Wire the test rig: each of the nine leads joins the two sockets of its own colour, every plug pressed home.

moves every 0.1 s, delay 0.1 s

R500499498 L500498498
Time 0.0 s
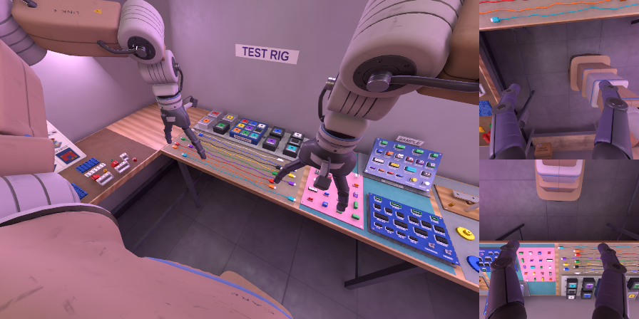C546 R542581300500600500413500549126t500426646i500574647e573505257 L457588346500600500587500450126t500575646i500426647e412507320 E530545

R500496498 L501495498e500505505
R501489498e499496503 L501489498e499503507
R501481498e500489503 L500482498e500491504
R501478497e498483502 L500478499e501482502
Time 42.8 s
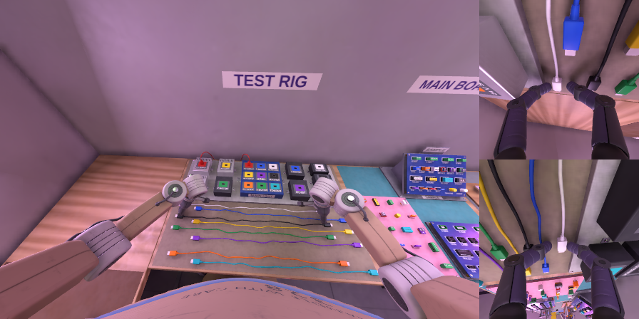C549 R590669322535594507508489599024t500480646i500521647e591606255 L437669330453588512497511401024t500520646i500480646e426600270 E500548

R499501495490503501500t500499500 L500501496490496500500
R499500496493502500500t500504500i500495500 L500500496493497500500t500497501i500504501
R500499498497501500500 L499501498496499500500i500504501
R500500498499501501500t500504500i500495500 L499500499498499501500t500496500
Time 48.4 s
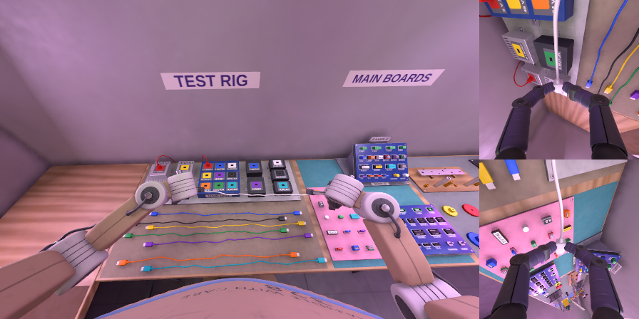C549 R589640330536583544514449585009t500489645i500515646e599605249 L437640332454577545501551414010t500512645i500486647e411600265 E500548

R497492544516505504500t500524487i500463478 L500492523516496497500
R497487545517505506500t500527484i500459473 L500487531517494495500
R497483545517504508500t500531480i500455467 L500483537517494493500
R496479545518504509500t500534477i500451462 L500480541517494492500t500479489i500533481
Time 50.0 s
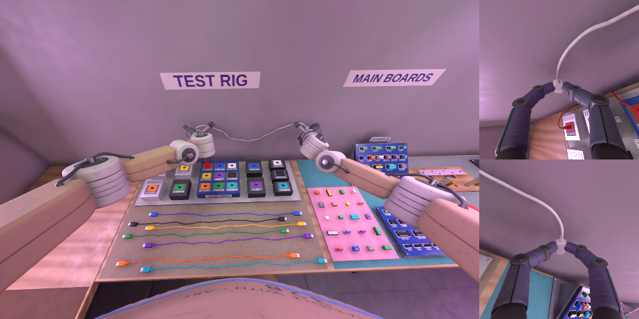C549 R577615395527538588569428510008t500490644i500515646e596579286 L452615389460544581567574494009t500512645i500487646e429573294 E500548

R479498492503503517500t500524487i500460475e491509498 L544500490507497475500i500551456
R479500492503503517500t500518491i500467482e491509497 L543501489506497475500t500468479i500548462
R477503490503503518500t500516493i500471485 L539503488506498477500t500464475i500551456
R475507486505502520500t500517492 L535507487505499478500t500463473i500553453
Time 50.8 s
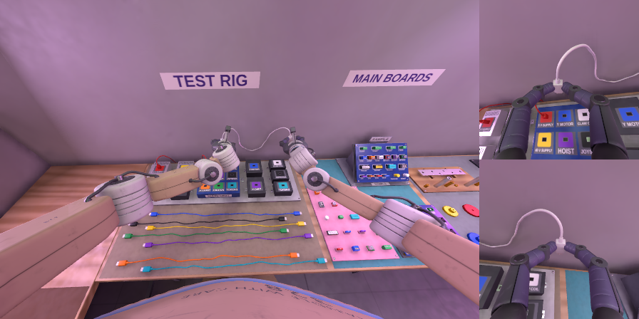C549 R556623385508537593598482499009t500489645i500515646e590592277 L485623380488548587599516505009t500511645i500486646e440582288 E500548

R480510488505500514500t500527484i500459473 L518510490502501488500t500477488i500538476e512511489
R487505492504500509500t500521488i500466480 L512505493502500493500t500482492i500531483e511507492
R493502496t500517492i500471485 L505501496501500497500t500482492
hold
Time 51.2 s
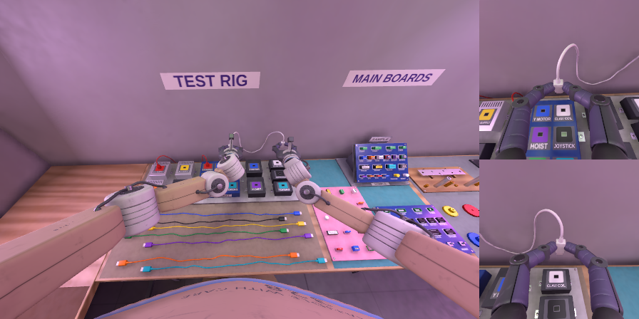C549 R550626382502532595600497499009t500489645i500515646e587596274 L492626377494547588600503505010t500513646i500487646e444585285 E500548

L499498499
hold
hold
hold
R499501499e493507496 L499501498
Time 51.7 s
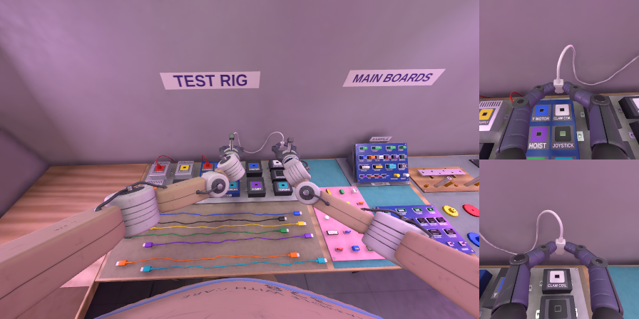C549 R550626382502532595600497499009t500489645i500515646e587596274 L492626377494547588600503505010t500513646i500487646e443585285 E500548

R499507499e483521488 L499508498e502509499
R499516498e476532484 L499516499e503517499
R499522498500500500500t500519490i500470483e474534485 L499521499e503521499
R499525499t500518491i500472485e474532487 L499525499e503522499
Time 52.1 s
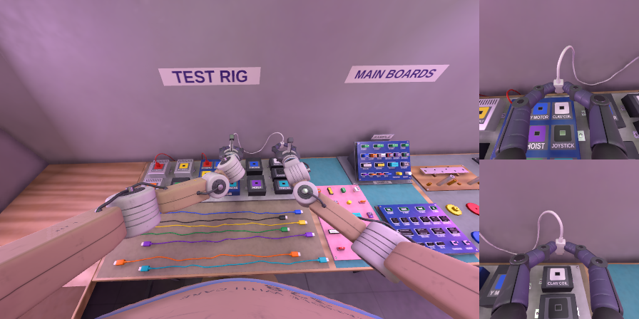C549 R550627382502533594600497499009t500489645i500515646e581599269 L492627377494547588600504505010t500513646i500487646e444584284 E500548

R500522499e478528491 L499522499i500530484e502521500
R500519498e481526493 L499520498e501521500
R499517499e482523495 L499518498e501520500
R499518499e481522495 L499518499e501520500
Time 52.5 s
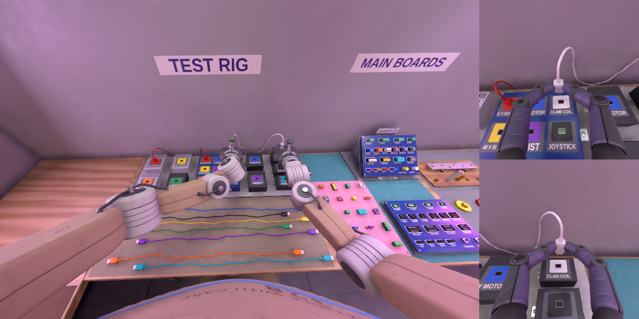C549 R550628382502533594600497499009t500489645i500515646e570605262 L492628377494547588600504505010t500513646i500487646e444586284 E500548

R499515499e480522495 L499515499e500519501
R499510498e480519496 L499509499e498517503
Re483509498 Le499508502
R500498499
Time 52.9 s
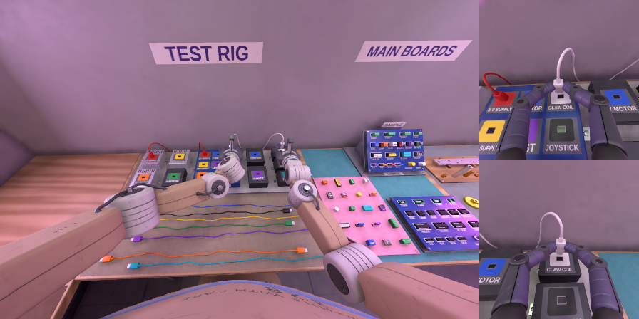C549 R550626381502533594600497499009t500489645i500515646e562605259 L491626376494547588600503505010t500513646i500487646e443586284 E500548

hold
hold
hold
R501503499500499501500 L500503498
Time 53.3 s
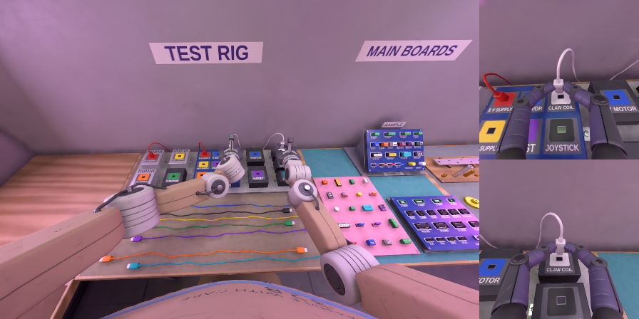C549 R550626381502533595600497499009t500489645i500515646e562605259 L491626376494547588600503505010t500513646i500487646e443586284 E500548

R502506500500498502500 L501507498
R502508500 L500508498
R501508499500499500500 L499508498
R499508499 L499508498
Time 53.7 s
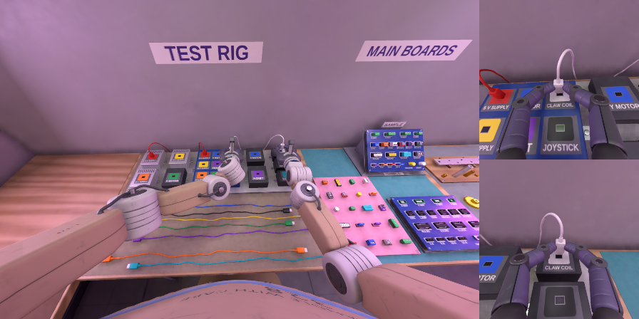C549 R550630382499533595600499501009t500489645i500515646e563606260 L492630376494547588600503505010t500513646i500487646e445587283 E500548

R499508498 L500508498
R500506499 L500506499
R500506499t500520490i500469483 L499506499t500479489i500533482
R500506499t500524486i500464478 L499505499t500475486i500538477
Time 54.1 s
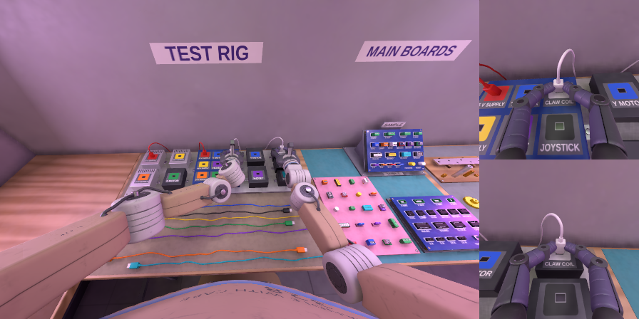C549 R550632382499532595600498501009t500489645i500515646e563605261 L492632377494546589600503505010t500513646i500487646e447587283 E500548

Rt500528483i500459473 Lt500471483i500542471
Rt500531480i500455467 Lt500468480i500546466
Rt500533477i500451462 Lt500465476i500550459
R500504500497500500500t500536474i500448456 L499503500498500500500t500462473i500552454
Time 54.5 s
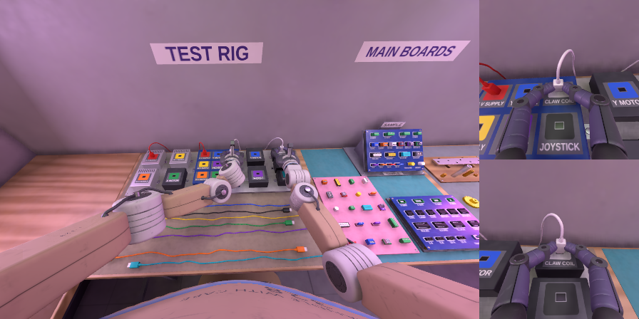C549 R550632383499532595600498501008t500490645i500515646e563605261 L492633377494546589600503505009t500512645i500487646e448587283 E500548

R500505502490500500500 L499503502491500500500
R501505503485500500500 L499503504485500500500
R501506501493500500500 L499505502493500500500t500463474
R501508497504500500500 L499507498505500500500
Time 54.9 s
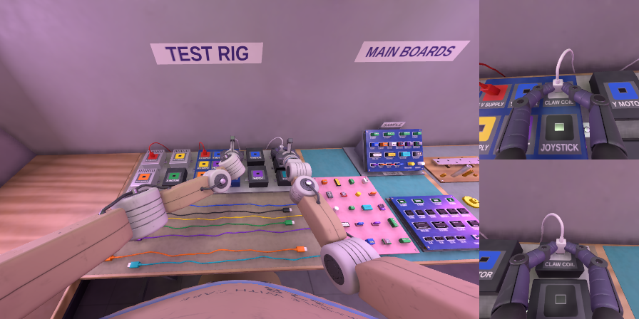C549 R550633384499542591600499502008t500490644i500515646e563604264 L492633378494555583600503505008t500511645i500486646e448586284 E500548

R501510495511500500500 L499508495512500501500
R501510495511500500500 L499508496511500501500
R501508498501500500500 L499507499501500500500
R500506501490500500500 L499505501491500500500
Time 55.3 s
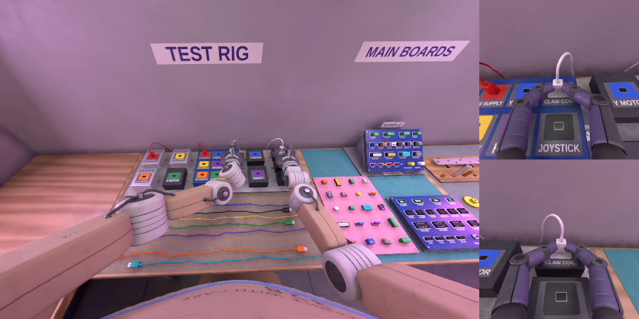C549 R550633383499530595600498501008t500490644i500515646e563605262 L492633378494545589600502506009t500511645i500486646e449587283 E500548

R500505503486500500500 L498504503487500500500
R500505503488500500500 L498504503489501500500
R500507500496500500500 L499505501497501501500
R501508497504500500500 L499504498505500501500
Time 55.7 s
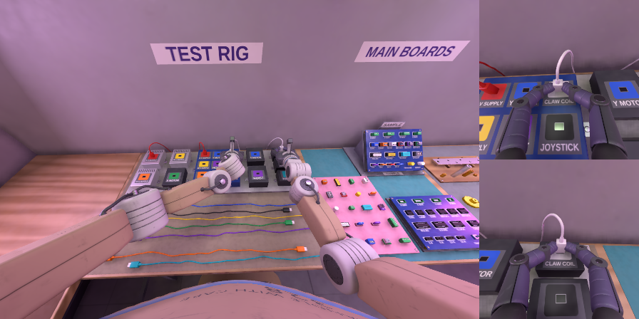C549 R550633384499541591600499501008t500490644i500515646e562604264 L492634378494555583600503505009t500511645i500486646e449586284 E500548

R501508497504500500500 L499504497505500500500
hold
hold
R500507500493500500500 L499504500496500500500
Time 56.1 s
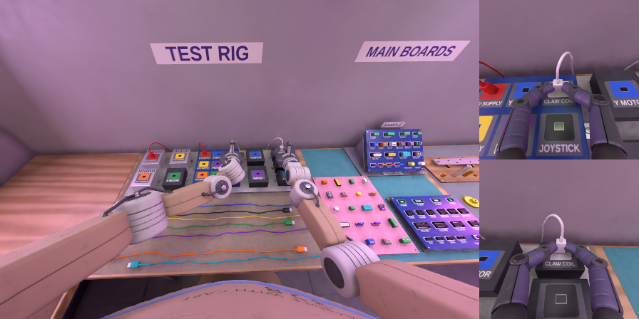C549 R550633383499536593600499501008t500490644i500515646e562605263 L492634378494551586600503505009t500511645i500486646e449587283 E500548

R500507501489500500500 L499506501493500500500
R501508499496500500500 L499507499499500501500
R501510497506500500500 L499507497507500501500
R501512496511500500500 L499507498504500501500
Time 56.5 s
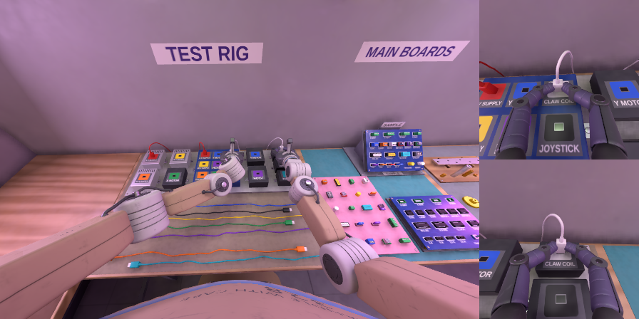C549 R550633384499538593600498501008t500490644i500515646e562604263 L492634378494549587600503505009t500511645i500486646e449587283 E500548

R501512495510500500500 L499506498498500501500
R500508498501500500500
R500506501490500500500
R501505502485500500500
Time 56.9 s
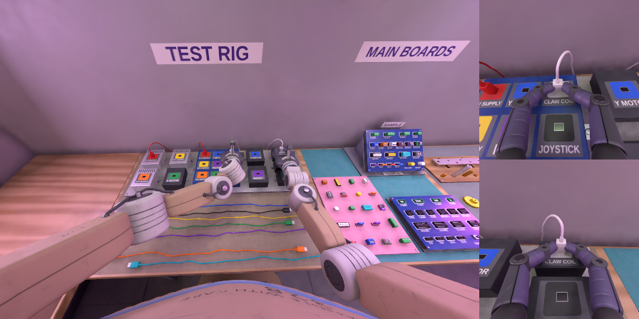C549 R550634383500534594600498501008t500490644i500515646e562605262 L492634378494550586600503505009t500511645i500486646e450587283 E500548

R501505502486500500500
R501506500496500500500 L499506499
R501508499506500500500
R501509498511500501500
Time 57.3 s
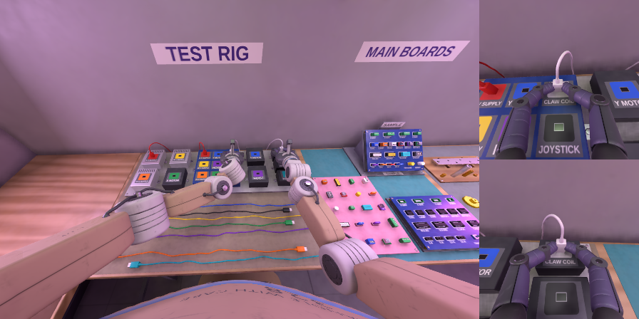C549 R550634383500538592600498501008t500490644i500515646e562604263 L492634378494550586600503505009t500511645i500486646e450587283 E500548

R501508497511500501500
R501507498501500500500e504501499
R501506500490500500500e503498505
R501505501486500500500e500496509
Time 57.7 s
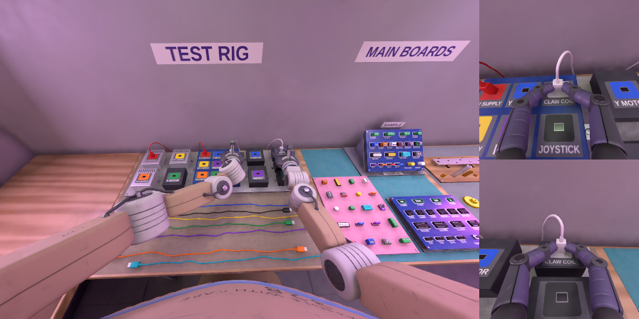C549 R550634383499532595600498501008t500490644i500515646e563605262 L492634378494550586600503505009t500511645i500486646e450587283 E500548

R501505501488500500500
R501506500497500500500
R501507499505500500500
R501507498
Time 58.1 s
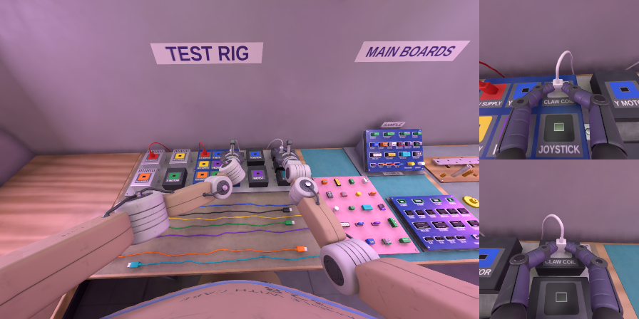C549 R550634383499538592600498501008t500490644i500515646e563604263 L492634378494550586600503505009t500511645i500486646e450587283 E500548

hold
R501507499499500500500
hold
hold
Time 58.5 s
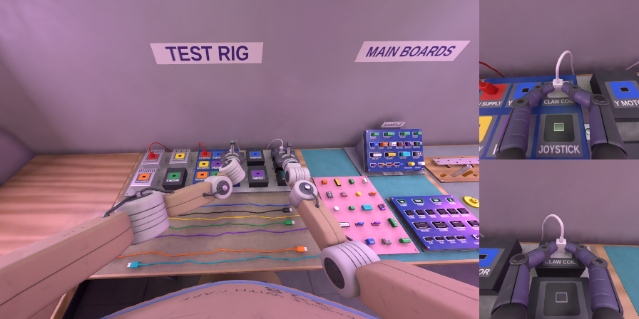C549 R550634383499536593600498501008t500490644i500515646e563605263 L492634378494550586600503505009t500511645i500486646e450587283 E500548

R501507500493500500500 L499506499494500500500
R501508501490500500500 L499506500491500500500
R501509500497500500500 L499507499497500500500
R501510499504500501500t500528482i500457471 L499508498504500501500t500471482i500544469
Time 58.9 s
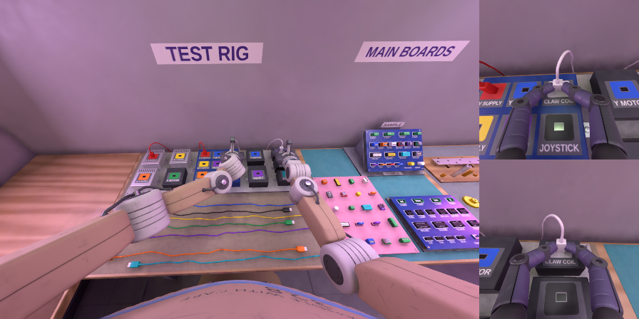C549 R550634384499542591600498502008t500490644i500515646e562604265 L492634378494555583600503505009t500511645i500486646e450586284 E500548

R502507499503500501500t500510495i500483493 L498505498504500501500t500489495i500518493
R502503499500500500500t500499500i500501500 L498502498t500501500i500499500
R502501499t500497500i500503500 L497501499t500503500i500497500
R503500499t500497500i500504500 L497499498500500500500t500504500i500496500
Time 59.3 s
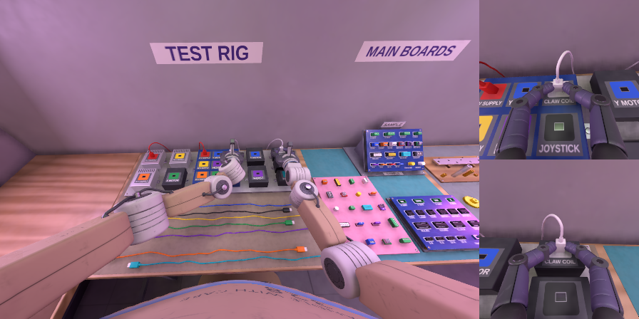C549 R550635383499538593600499502013t500487645i500517646e563605262 L492634377494551586600503505014t500514645i500484647e449587282 E500548

R502496495 L498496495t500506500i500495500
R501494490501500500500i500501500 L499495490t500506500i500496500
R500493485t500501499 L500494485501500500500t500504501i500498500
R500494481501500500500 L500494482t500501501e490503499
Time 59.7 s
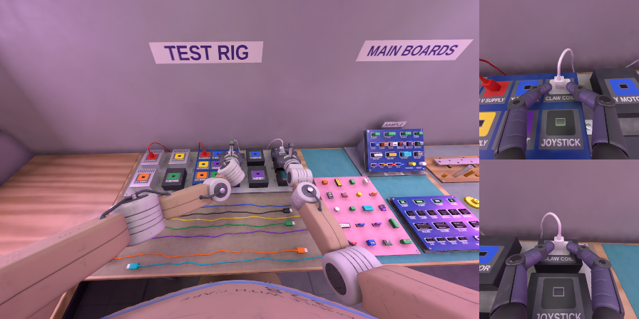C549 R551633379499538593600499502017t500485645i500519646e563607257 L491633373494551586600503505024t500521645i500480646e445589281 E500548

R499495484t500497500 L501495484e492501500
R499496489501500499500t500496501i500501500 L500497489
R500497495t500496502i500501501 L500498495
R500499498t500497501
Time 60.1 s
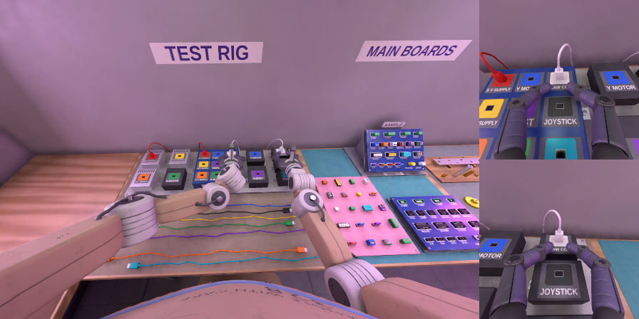C549 R551632374499537593600498502021t500482645i500519646e563608253 L492632369494550586600503505024t500521646i500480646e442590281 E500548

Rt500498501 L500498499501500500500
hold
hold
hold
R500494499e502495502 L499494499e501495500
